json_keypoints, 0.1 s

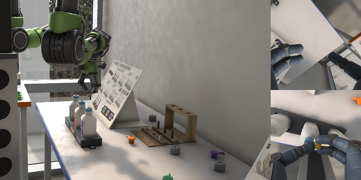R 287 -17 175, -1 -6 -100, 1 -100 6, 1, tips 0 -9 129, 12 9 131, -12 9 130. L 367 385 243, 0 0 -100, -34 94 0, 45, tips 0 32 130, 12 -31 131, -12 -31 131. Base. Camera -479 -1051 464, 69 69 -20, 71 -70 5
{"right": {"points": [288.6, -9.8, 294.4, 287.0, -7.0, 174.0, 287.3, -27.9, 175.3], "thumb": [0.0, -9.4, 128.7], "index": [11.5, 8.7, 130.7], "middle": [-11.5, 8.6, 130.4]}, "left": {"points": [367.3, 385.6, 362.5, 355.8, 416.0, 242.5, 378.1, 354.5, 242.6], "thumb": [0.0, 31.7, 129.5], "index": [11.5, -30.8, 130.8], "middle": [-11.5, -30.8, 130.8]}, "base": [0.0, 0.0, 0.000]}

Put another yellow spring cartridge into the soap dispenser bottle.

{"right": {"points": [271.6, 10.6, 292.7, 268.9, 11.4, 172.3, 269.3, -8.6, 173.8], "thumb": [0.0, -6.7, 127.2], "index": [11.5, 6.0, 129.6], "middle": [-11.5, 6.6, 129.4]}, "left": {"points": [367.2, 385.8, 362.5, 355.8, 416.0, 242.4, 378.0, 354.7, 242.6], "thumb": [0.0, 31.9, 129.1], "index": [11.5, -30.8, 130.1], "middle": [-11.5, -30.8, 130.1]}, "base": [0.0, -0.1, 0.000]}
